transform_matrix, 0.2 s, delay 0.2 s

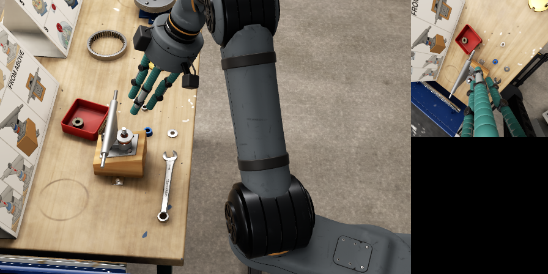R 437 -429 141, 39 7 -92, -27 -95 -18, 33. Camera 317 417 1076, -1 -63 -77, -100 -4 5
matrix: 0.881 -0.269 0.390 0.437 -0.318 -0.946 0.067 -0.429 0.351 -0.183 -0.918 0.141; gripper: 0.033

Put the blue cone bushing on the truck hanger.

matrix: 0.451 -0.589 0.670 0.409 -0.850 -0.513 0.120 -0.460 0.273 -0.624 -0.732 0.089
